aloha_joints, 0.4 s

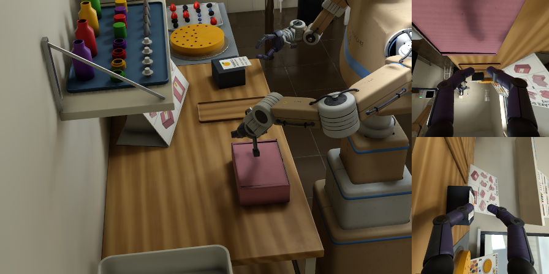R joints -11 59 -42 50 67 67 98, 325 -491 104, 79 62 -2, 3 0 100, 26, tips 0 -21 146, 0 21 147. L joints 83 36 -98 84 -40 23 -33, 456 102 131, 4 -71 -71, 100 5 0, 22, tips 0 20 146, 0 -19 147. Torso joints 528. Base. Camera 663 1614 1237, -4 -81 -59, -99 9 -6
[1.449, 0.631, -1.714, 1.459, -0.699, 0.402, -0.585, 0.18, 0.000, 0.020, 0.146, 0.000, -0.019, 0.147, -0.189, 1.022, -0.725, 0.865, 1.165, 1.166, 1.710, 0.20, 0.000, -0.021, 0.146, 0.000, 0.021, 0.147, 0.528, 0.000, 0.000, 0.000]

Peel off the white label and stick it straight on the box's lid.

[1.449, 0.630, -1.714, 1.459, -0.699, 0.401, -0.584, 0.18, 0.000, 0.020, 0.147, 0.000, -0.019, 0.147, -0.034, 0.887, -0.706, 0.694, 1.014, 1.291, 1.607, 0.20, 0.000, -0.021, 0.146, 0.000, 0.021, 0.147, 0.528, 0.000, 0.000, 0.000]
